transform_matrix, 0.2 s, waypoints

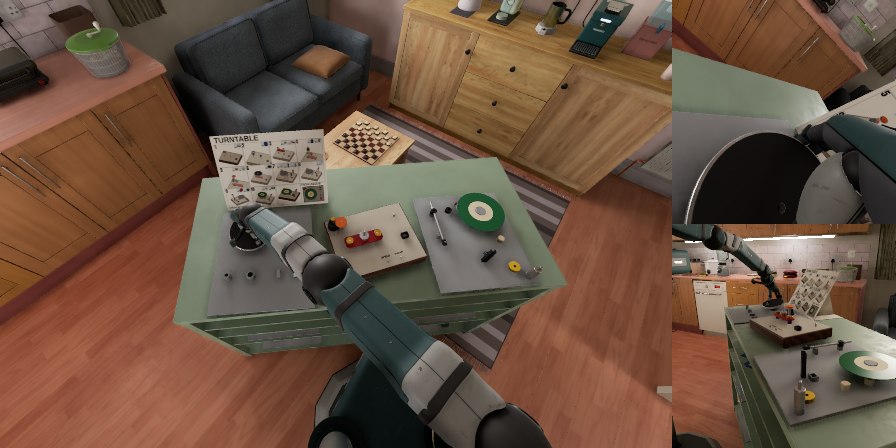R 263 750 45, 3 0 -100, 25 97 1, 96, tips 16 -26 115, 21 107 122, 4 97 125. Base. Head 32 58. Camera -2 208 904, 45 28 -85, 53 -85 0
matrix: -0.969 0.247 0.026 0.263 0.247 0.969 0.002 0.750 -0.025 0.009 -1.000 0.045; gripper: 0.096; thumb: 0.016 -0.026 0.115; index: 0.021 0.107 0.122; middle: 0.004 0.097 0.125
base: 0.000 0.000 0.000
head: 0.558 1.012

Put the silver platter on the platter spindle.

matrix: -0.966 0.259 0.022 0.263 0.259 0.966 0.001 0.750 -0.021 0.007 -1.000 0.037; gripper: 0.093; thumb: 0.016 -0.013 0.120; index: 0.021 0.095 0.126; middle: 0.004 0.088 0.125
head: 0.561 1.012
